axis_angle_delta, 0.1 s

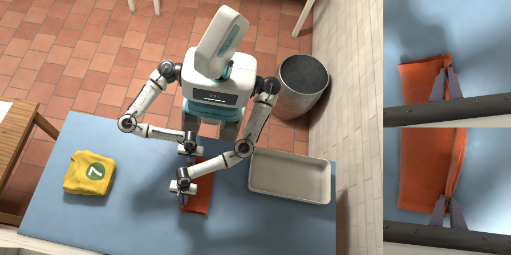R 355 -65 23, 16 7 -99, 0 -100 -7, 13. L 570 -64 24, 28 6 -96, -1 -100 -7, 7. Base. Camera 806 9 1536, -40 -7 -91, -19 98 1

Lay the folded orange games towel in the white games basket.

right position: 0.0 0.4 1.0; rotation: -0.57 0.82 -0.09 0.1; gripper: 0.6
left position: 0.1 0.6 1.0; rotation: 0.52 -0.10 0.85 0.2; gripper: 0.8
base: 0.0 0.0 0.0
